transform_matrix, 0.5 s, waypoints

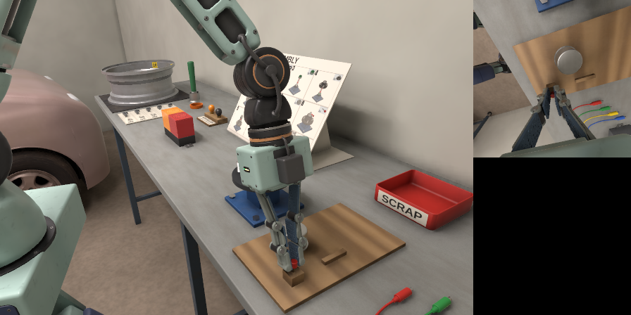R 444 -40 52, 7 -26 -96, 96 27 0, 11. Camera 301 -425 415, 16 89 -42, 98 -20 -6
matrix: -0.262 0.962 0.071 0.444 0.928 0.271 -0.255 -0.040 -0.265 -0.001 -0.964 0.052; gripper: 0.011

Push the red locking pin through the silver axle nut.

matrix: -0.263 0.962 0.069 0.444 0.930 0.272 -0.249 -0.040 -0.259 -0.001 -0.966 0.073; gripper: 0.008
